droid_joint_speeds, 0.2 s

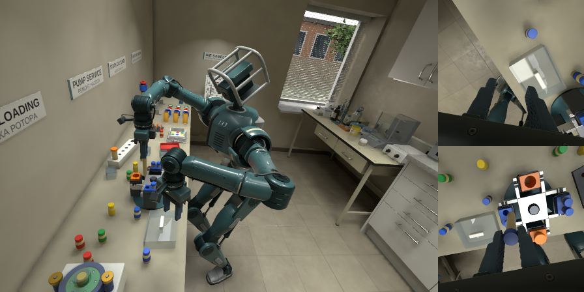R joints 118 -4 -104 65 -58 88 -99, 466 78 284, 0 1 -100, -28 -96 -1, 20. L joints 116 71 -108 109 -79 94 -113, 407 350 214, -1 0 -100, 49 -87 0, 44. Torso joints 356. Base. Camera 534 849 762, -41 -78 -48, -91 39 14

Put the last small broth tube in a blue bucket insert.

[-0.05, -0.23, 0.02, -0.20, -0.01, 0.00, 0.04, 0.85, 0.00, 0.00, 0.00, 0.00, 0.00, 0.00, 0.01, 0.60, 0.000, 0.000, 0.000, 0.00]
